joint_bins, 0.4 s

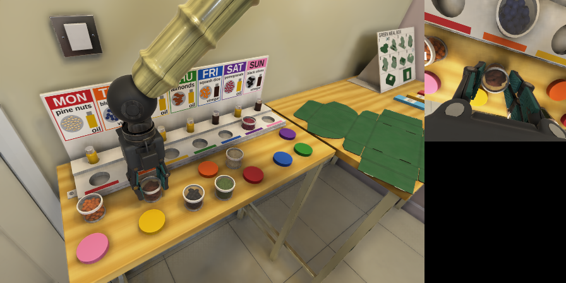R joints 123 -3 38 91 -43 -46 73, 731 127 905, -1 0 -100, -26 -97 0, 50. Torso joints 648. Base. Camera 389 300 1328, 51 -60 -62, -73 -68 5

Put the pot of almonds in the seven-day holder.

135 139 129 134 127 123 122 105 128 128 128 128
